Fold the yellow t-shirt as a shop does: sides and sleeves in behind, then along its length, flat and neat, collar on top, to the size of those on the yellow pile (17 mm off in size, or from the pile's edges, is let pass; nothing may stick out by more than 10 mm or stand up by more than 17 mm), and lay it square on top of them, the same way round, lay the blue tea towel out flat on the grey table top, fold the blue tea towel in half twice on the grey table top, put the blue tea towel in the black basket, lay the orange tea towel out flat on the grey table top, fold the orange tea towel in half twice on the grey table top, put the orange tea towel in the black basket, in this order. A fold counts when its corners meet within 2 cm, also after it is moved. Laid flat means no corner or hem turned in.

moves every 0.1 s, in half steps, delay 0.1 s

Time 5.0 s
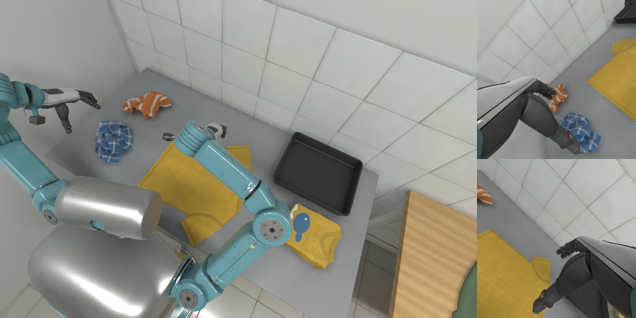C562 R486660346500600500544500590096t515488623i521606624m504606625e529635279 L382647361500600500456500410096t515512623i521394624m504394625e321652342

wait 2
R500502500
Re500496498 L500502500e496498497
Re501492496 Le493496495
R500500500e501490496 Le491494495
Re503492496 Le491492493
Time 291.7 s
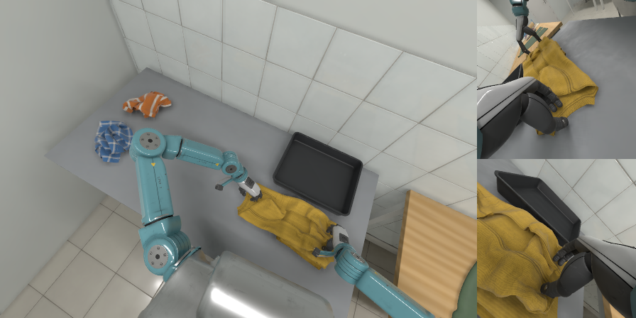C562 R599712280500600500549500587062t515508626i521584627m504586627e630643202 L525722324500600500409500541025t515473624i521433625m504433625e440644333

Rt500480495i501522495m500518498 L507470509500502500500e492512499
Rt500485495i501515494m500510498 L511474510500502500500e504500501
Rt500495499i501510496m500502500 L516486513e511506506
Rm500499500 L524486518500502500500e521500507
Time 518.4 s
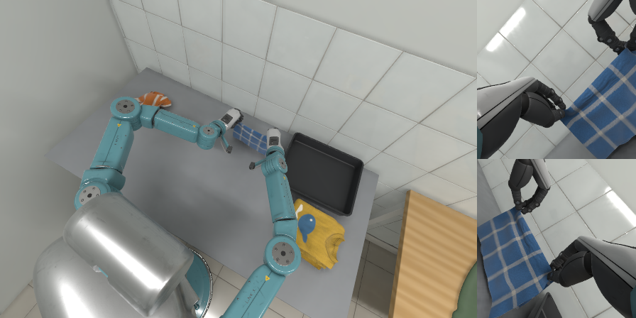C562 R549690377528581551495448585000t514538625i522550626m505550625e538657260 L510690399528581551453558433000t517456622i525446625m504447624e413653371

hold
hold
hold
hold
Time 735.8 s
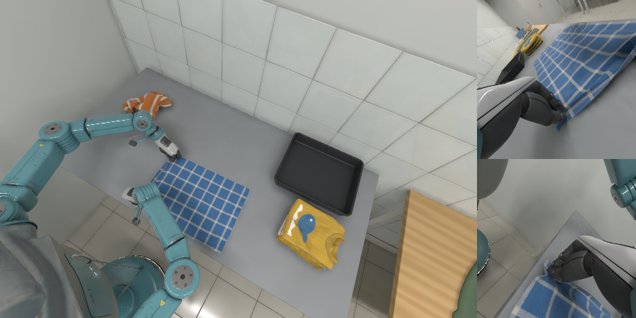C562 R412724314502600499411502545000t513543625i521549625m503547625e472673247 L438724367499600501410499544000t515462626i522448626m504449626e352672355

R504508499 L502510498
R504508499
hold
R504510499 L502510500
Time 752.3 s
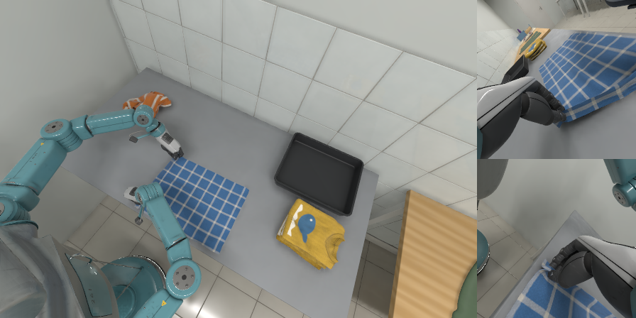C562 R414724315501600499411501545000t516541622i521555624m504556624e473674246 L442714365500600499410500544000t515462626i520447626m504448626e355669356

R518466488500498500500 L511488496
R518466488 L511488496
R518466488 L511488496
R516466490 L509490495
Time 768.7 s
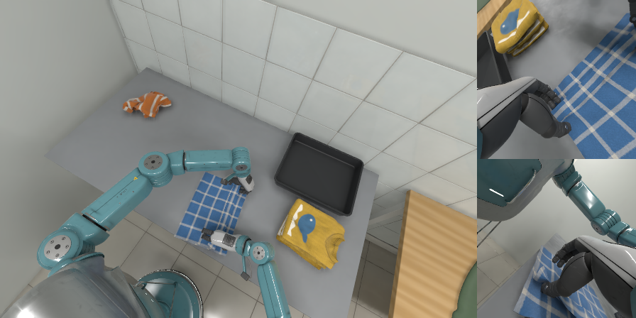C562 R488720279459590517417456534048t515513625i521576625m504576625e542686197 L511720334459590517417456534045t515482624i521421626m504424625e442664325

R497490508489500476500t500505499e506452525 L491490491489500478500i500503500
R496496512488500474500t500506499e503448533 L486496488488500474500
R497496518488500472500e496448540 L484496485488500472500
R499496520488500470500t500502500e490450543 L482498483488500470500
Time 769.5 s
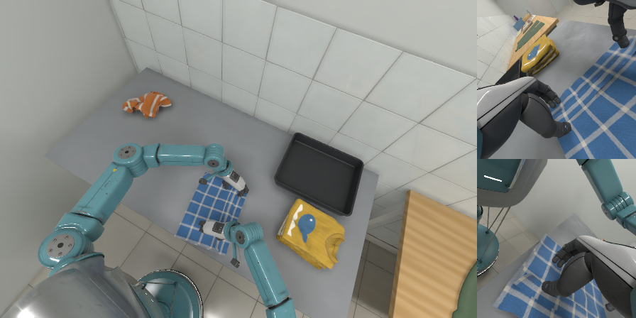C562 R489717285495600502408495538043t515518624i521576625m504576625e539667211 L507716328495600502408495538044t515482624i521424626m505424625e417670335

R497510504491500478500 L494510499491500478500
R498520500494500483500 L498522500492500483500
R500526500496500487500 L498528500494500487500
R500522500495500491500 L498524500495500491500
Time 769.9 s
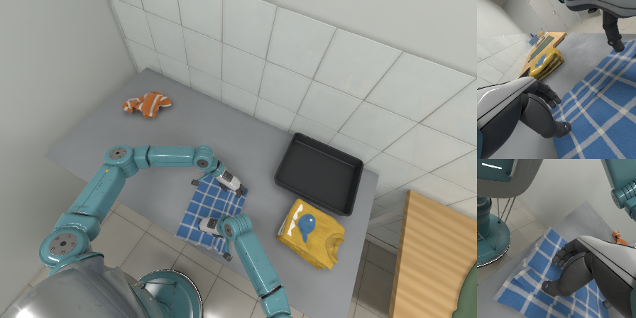C562 R489719286511599496408512538043t515518624i521576625m504576625e536662217 L506718327512599495408513537044t515482624i521424626m505424625e409675335

R500514500 L500514502
R500508500500500498500 L500506500500500498500
R500504500500500498500
R500500500
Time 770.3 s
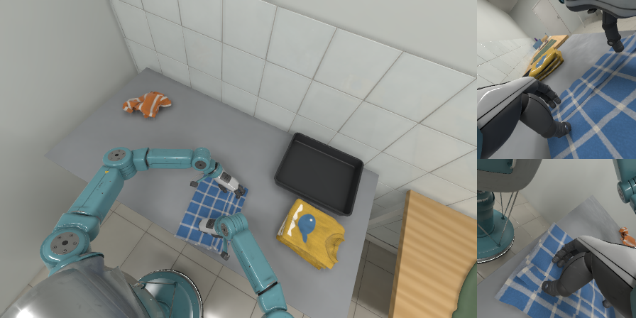C562 R489722286516599493409517537043t515518624i521576625m504576625e534662218 L506722327516599493409517537044t515482624i521424626m505424625e407677335

hold
hold
R502500498 L502500500
R504500499 L504500501
R507500497 L506500499
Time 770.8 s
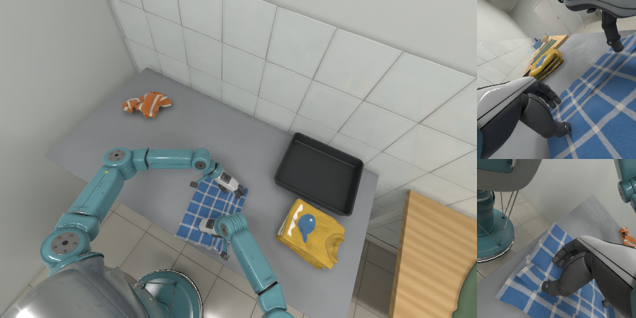C562 R489723285516598494409518537043t515518624i521576625m504576625e534662219 L506722327516598493409517537044t515482624i521424626m505424625e407677335

R509498495 L508502497
R513498494 L513502494
R517498494 L517500492
R519500493 L519500493
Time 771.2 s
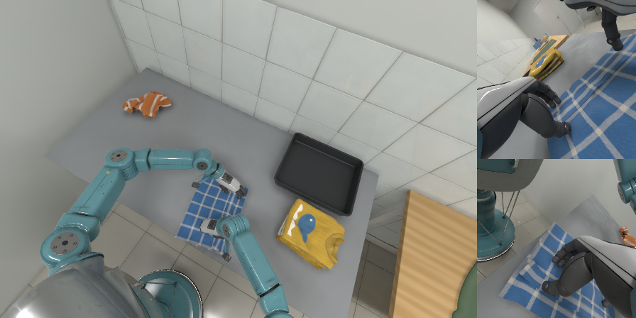C562 R491722285516598494409518537043t515518624i521576625m504576625e535662217 L508722326516598493409517537044t515482624i521424626m505424625e409678334

R522500491 L519500493
R524500489 L519500493
R522500489 L520500491
R522500491e510494487 L519500493
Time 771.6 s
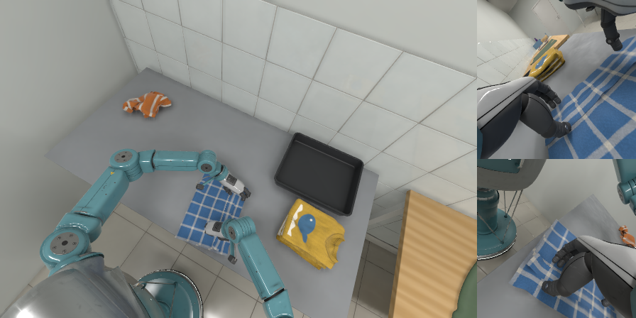C562 R495722283516598494409517537043t515518624i521576625m504576625e538662214 L512722325516598493409517537044t515482624i521424626m505424625e413678334

R522500491 L519500493
R524500491 L519500493
R524500489 L520500491
R524500491 L522500491
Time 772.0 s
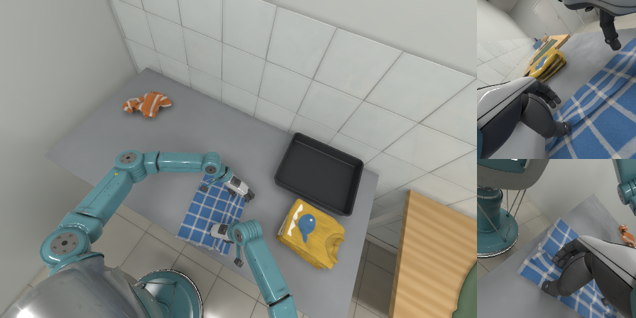C562 R501722281516598494409518537043t515518624i521576625m504576625e540662212 L517722323516598493409517537044t515482624i521424626m505424625e417679333

R524500491 L522500491
R524498491 L522498491
R524496489 L524496491
R526496490 L524494491
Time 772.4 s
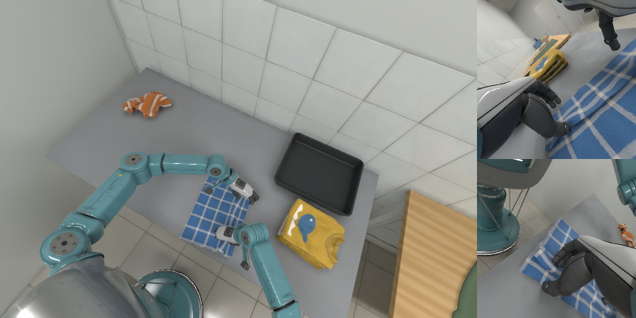C562 R506722279516598494409517537043t515518624i521576625m504576625e542662209 L521722321516598493409517537044t515482624i521424626m505424625e421679332

R524494491 L524494491
R519492493 L519492493
R517492494500500502500 L515492494
R513490494 L513490494500500502500
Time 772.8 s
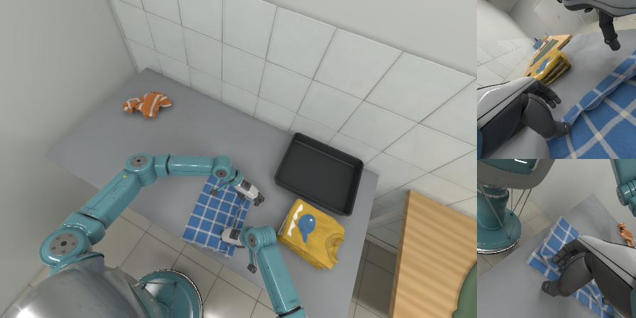C562 R510721277516598494409517537043t515518624i521576625m504576625e543662206 L526721319516598493409517537044t515482624i521424626m505424625e426678330

R511486494502500502500 L511486494501500504500
R509482495502500502500 L509482495
R507482497501500504500 L507482497502500502500
R504484499e503488496 L504486499
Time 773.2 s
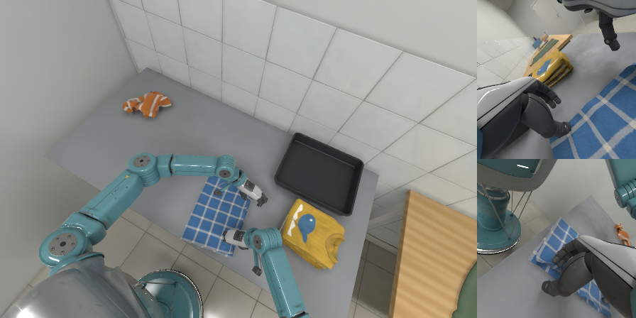C562 R513718275514599494409515538043t515518624i521576625m504576625e545661203 L528718318514599494409515537044t515482624i521424626m505424625e429676329

R504488499 L504488499
R502492498 L502490498500500502500e504488503
Le504488503
R500498500
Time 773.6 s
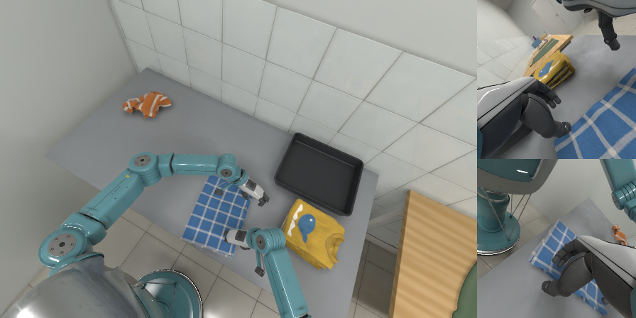C562 R514715275513599495408514538043t515518624i521576625m504576625e545659203 L529715317513599494408514537044t515482624i521424626m505424625e431674330

hold
hold
hold
R502500500500504502500t500505500i500496500m500495500 L500498500t500495500i500506500m500505500
R504498501502508502500 L500498500500498500500
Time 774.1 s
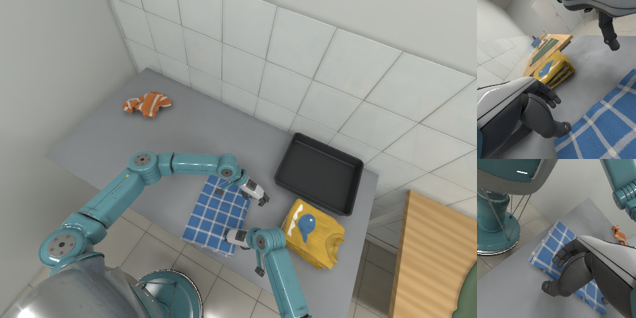C562 R514715275513599495408514538043t515518624i521576625m504576625e545659203 L529715318513599494408514537044t515482624i521424626m505424625e431674330

R510496499502514500500i500496500m500495500 L500496502500494502500i500506500
R514494498502520500500t500501500i500499500m499500500 L500494502502490502500t500496500m500503500
R518492499504528503500t500506499i500496500m500498500 L500490502502486502500i500503499m500501500
R522490499504534503500t500501500i500500501m500499500 L500488502501484504500t499500500i500500499m500502500
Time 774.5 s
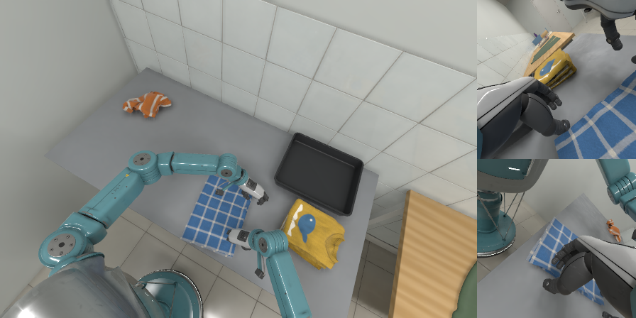C562 R516714275512599494412513547034t515522624i521572625m504571625e546659200 L529714318512599495407513534033t515478624i521430626m505429625e430673330

R524488500504536503500t500506499i500496500m500497500 L500488502499482504500t500498500i500502500
R525490498504536503500t500499500i500499500m500499500e511484467 L500490502499482504500t500493498i500504499m500503499
R525490498504536503500 L500490502501482504500t500498500i500500501m499500500
R525488498504536503500i500501500 L500488502501484504500t500501500i500498500
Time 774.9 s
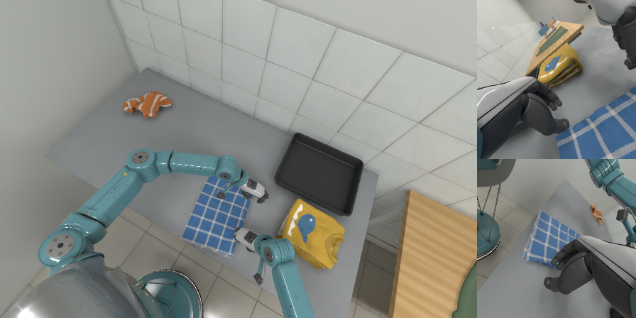C562 R520712275508600495427510568027t515526624i521569625m504569625e549657194 L529712318509599497403510522028t515475624i521433625m505431625e430670331

R523490497504536503500 L500490502501484504500m500499501
R522488499506538503500 L500490502501482504500
R524488500506538503500 L500488502499482504500
R525490498504536503500 L500488502499484504500
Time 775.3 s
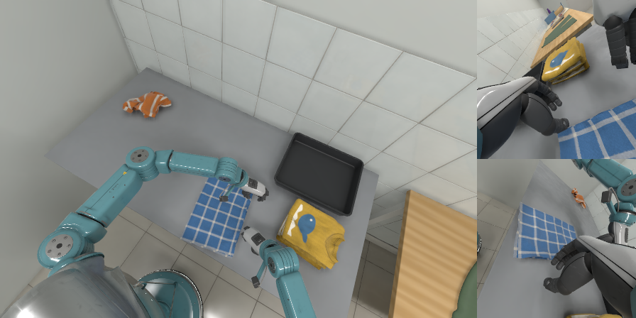C562 R525709275505600496448506585030t515524624i521569625m504569625e551654187 L529710319507600499401507509029t515475624i521431625m504431625e430668331

R525490498504536503500e503480480 L500490502501484504500
R522488499504536503500e503480480 L500490502501482504500
R523490497504536503500e503484482 L500488502501482504500
R523490497504534503500e500482484 L500490502501484504500
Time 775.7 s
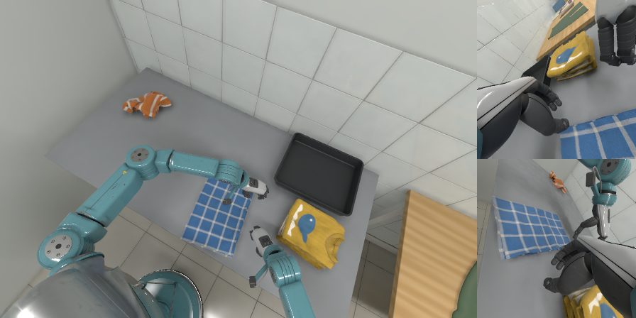C562 R530707274502600498473502596030t515524624i521570625m504569625e551651183 L528707319504600500400504496030t515475624i521431625m504431626e431665331

R520490499504532503500e500486488 L500490502499486504500
R516492498502526502500 L500492502499488504500
R512498498502518500500 L500496502500492502500
R508498499502510500500 L500498500500496502500
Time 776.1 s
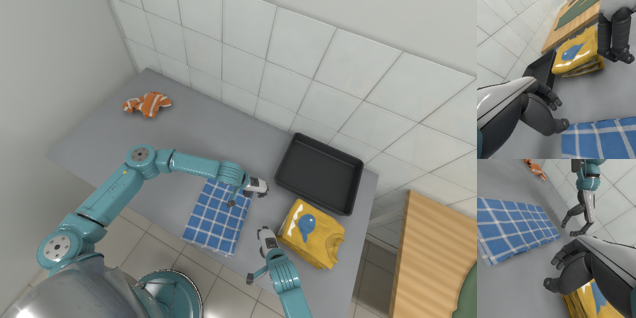C562 R534705274500600500496500600030t515524624i521570625m504569625e551648180 L528705320501600500401501485030t515475624i521431625m504431626e433663330

R502498500500504500500
L500500500
hold
hold
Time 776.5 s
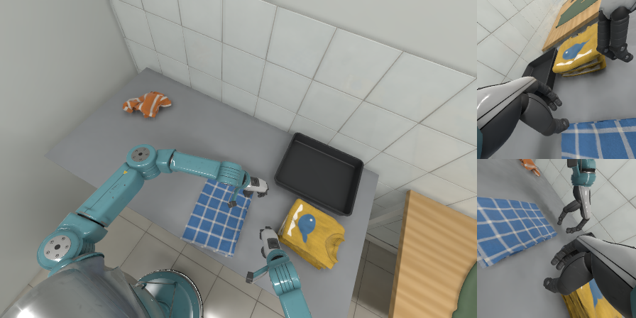C562 R535705274500600500501500600030t515524624i521570625m504569625e552648179 L528705320500600500401500483030t515475624i521431625m504431626e433663330

B499500501
B494496507
B485489518
B475481530
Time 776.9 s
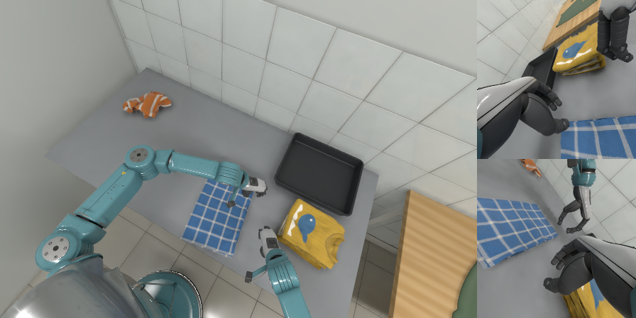C562 R534705274500600500499500600030t515524624i521570625m504569625e551648179 L526705320500600500402500482030t515475624i521431625m504431626e432663329

B467473541
B460467550
B455463557
B453461560
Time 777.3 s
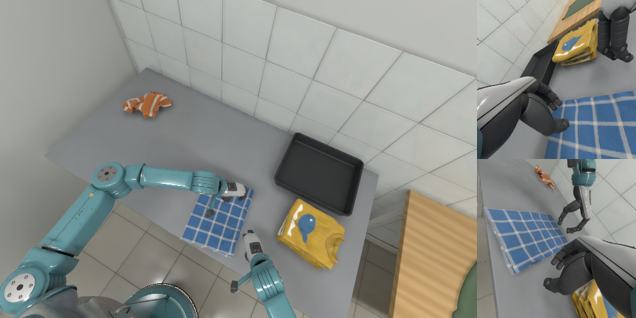C562 R519705269500600500486500599030t515524624i521570625m504569625e549648178 L505705314500600500405500469030t515475624i521431625m504431626e413663313

B453461559
B456462556
B460466551
B467472543
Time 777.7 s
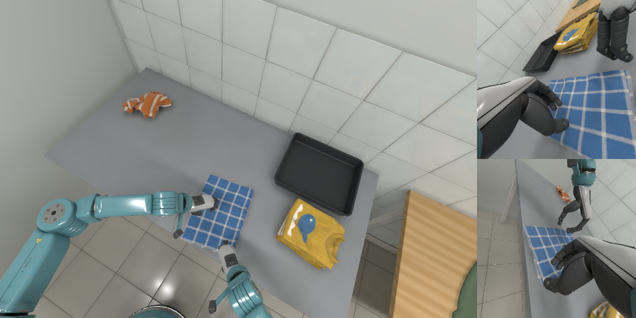C562 R500705260500600500468500595030t515524624i521570625m504569625e547648176 L479705301500600500412500452030t515475624i521431625m504431626e388663284

B475480532
B484488520
B493495508
hold
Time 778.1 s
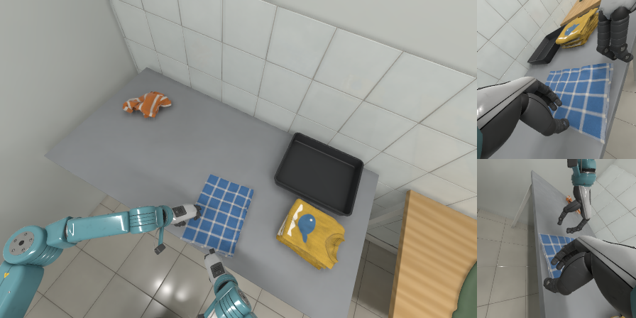C562 R492705254500600500460500592030t515524624i521570625m504569625e545648175 L467705293500600500416500445030t515475624i521431625m504431626e376663265

hold
hold
hold
hold
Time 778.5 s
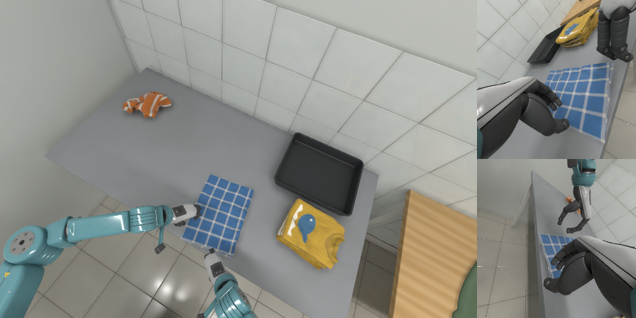C562 R492705255500600500460500592030t515524624i521570625m504569625e545648175 L467705294500600500416500445030t515475624i521431625m504431626e376663265

R500500500
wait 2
R503500507
R508500513500502500500 L502500500500498500500
R514502526500506500500 L504502501500494500500
R522502540500508500500 L504502501500492500500
